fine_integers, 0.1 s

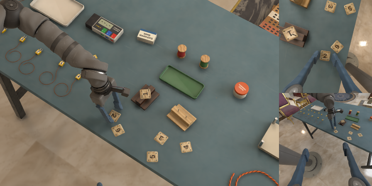R 365 -210 267, 25 70 -67, 96 -29 6, 124. L 591 98 29, 15 -21 -97, -80 -60 1, 47. Camera 366 -640 1575, 20 44 -88, 92 -39 1
36517,-21009,26666,-20083,-15298,-9439,12400,59149,9843,2912,26868,-13324,3512,4676

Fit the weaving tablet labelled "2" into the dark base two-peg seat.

36523,-21013,26667,-20070,-15289,-9451,12400,59208,9768,1235,27354,-13535,2332,4676
